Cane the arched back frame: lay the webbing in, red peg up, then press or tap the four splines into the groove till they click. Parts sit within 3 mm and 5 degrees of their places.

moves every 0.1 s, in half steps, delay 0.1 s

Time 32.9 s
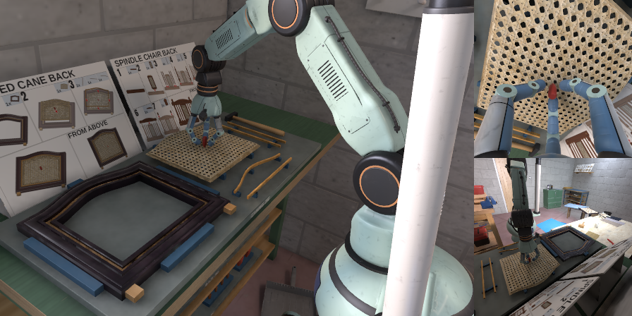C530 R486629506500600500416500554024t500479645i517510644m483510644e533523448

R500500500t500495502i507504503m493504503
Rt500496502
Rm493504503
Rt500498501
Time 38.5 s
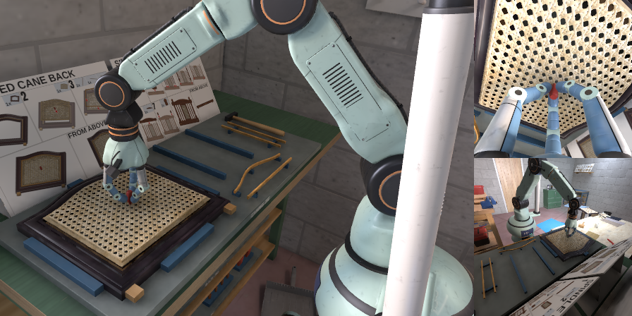C530 R450627423503600500415503553008t500489646i512507646m490506647e520516413

R500514500
R500512500
hold
hold
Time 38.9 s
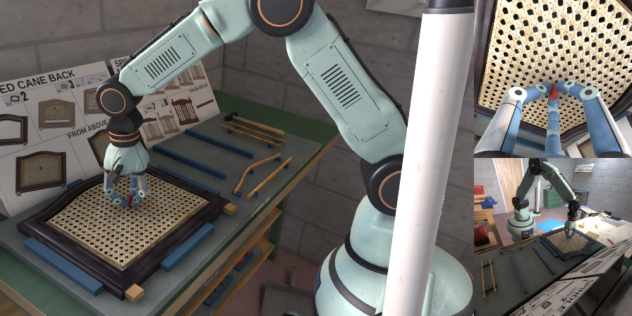C530 R450630423503600501415502552008t500489646i512507646m490506647e519517413

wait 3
Rt500506497i493495496m507495496
Rt500501500i499500500m501500500
Rt500498500i502501500m498501500
R500502500t500496500i503502500m497502500
R500502500t500493499i506503499m493504499
Rt500493500i506503500
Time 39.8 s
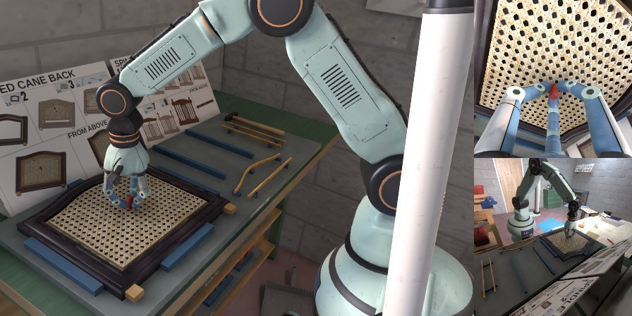C530 R450630423503600501415502552015t500485647i514508646m487508647e519517413

Rt500496500i502501501m496502500
Ri500500501
R500494500
R500486500m500499500
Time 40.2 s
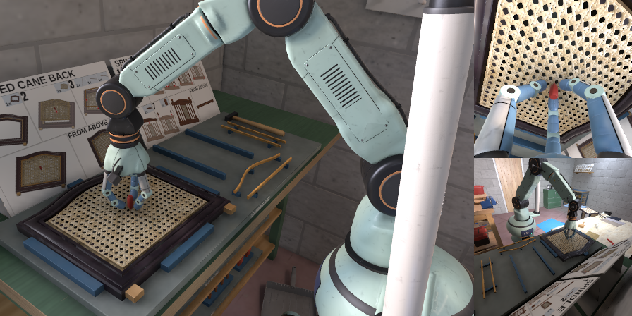C530 R450630423503600501415502552025t500480646i518510647m482511647e519517413

R500474500
R500462500
R500462500
R498470499
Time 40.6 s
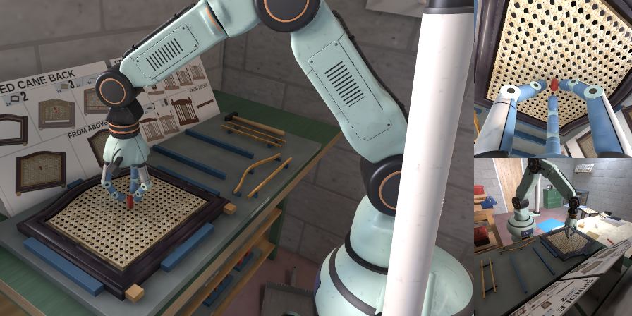C530 R450623423503600501415502552024t500480646i517510647m482510647e521515412

R498484499
hold
hold
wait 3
R514500507
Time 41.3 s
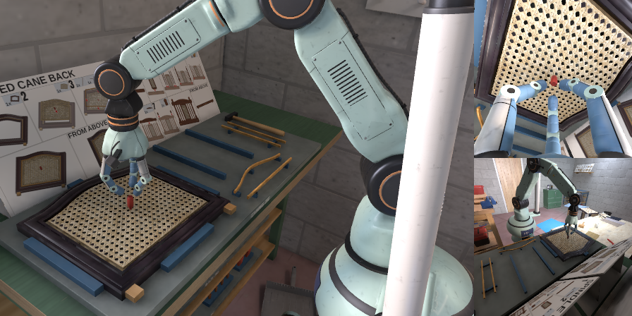C530 R450620423503600501415502552024t500480646i517510647m482510647e522514412

R533498515
R560498526
R582498536
R596498544
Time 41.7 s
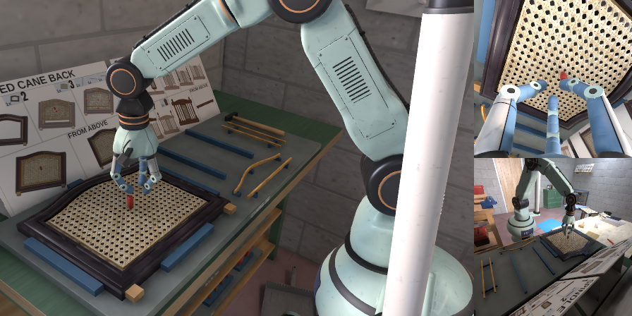C530 R457620426503600501415502552024t500480646i517510647m482510647e527511413

R600498544500500500500
R602498546
R604498547500500500500
R604500547500502500500
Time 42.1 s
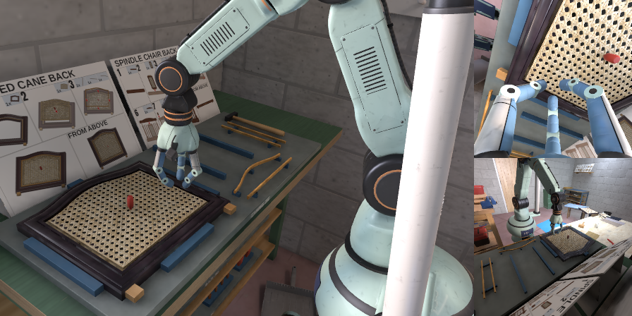C530 R478620435502600500415501552024t500480646i517510647m482510647e541502414

R600500544500502500500
R602502546500500500500
R602506546
R600512544
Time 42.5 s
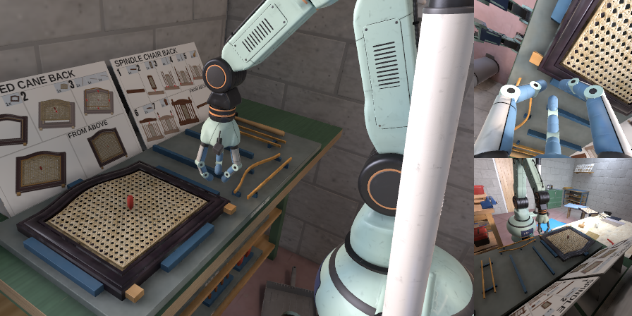C530 R501620445500600500415500553024t500480646i517510647m482510647e554497413

R599518543500500500500
R588524538
R572526532
R549520524501502498500
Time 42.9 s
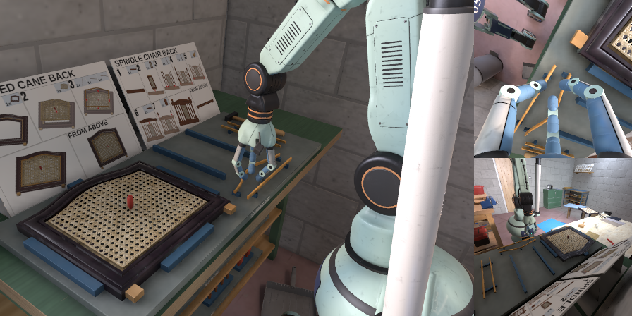C530 R522624454499600500415500553024t500480646i517510647m482510647e560495412

R529512515
R514506507
hold
hold
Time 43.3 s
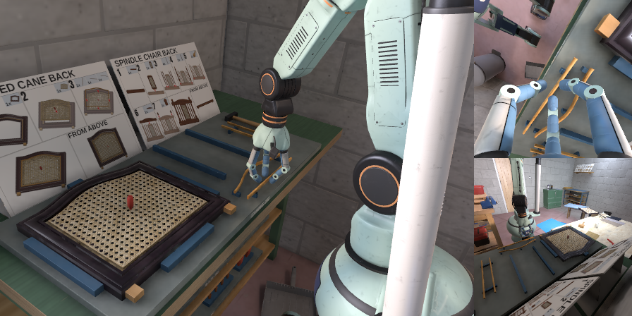C530 R530627457500600500415500553024t500480646i517510647m482510647e560495414

hold
hold
R493510510
R488520518
